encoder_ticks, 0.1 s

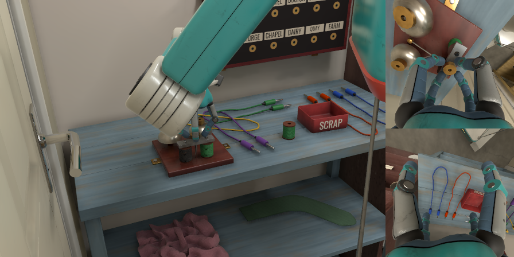R joints 58 -2 -43 57 40 -97 -37, 483 14 981, 0 0 -100, 0 100 0, 126, tips 0 -73 123, 72 0 123, 0 72 123, -72 0 123. L joints -16 37 10 107 39 -95 101, 252 503 882, 0 0 -100, 23 -97 0, 27, tips 0 20 122, 20 0 123, 0 -21 122, -21 0 123. Torso joints 619. Base. Camera -566 302 1324, 86 22 -45, 22 -97 -5
2711,2030,1554,2702,2508,945,1628,126,0,-73,123,72,0,123,0,72,123,-72,0,123,1871,2473,2164,3265,2496,969,3200,27,0,20,122,20,0,123,0,-21,122,-21,0,123,619,0,0,2048

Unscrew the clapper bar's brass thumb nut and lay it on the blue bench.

2711,2030,1554,2702,2508,945,1629,126,0,-73,123,72,0,123,0,72,123,-72,0,123,1860,2547,2108,3263,2554,1023,2951,30,0,21,123,21,0,123,0,-21,123,-22,0,123,618,0,0,2048
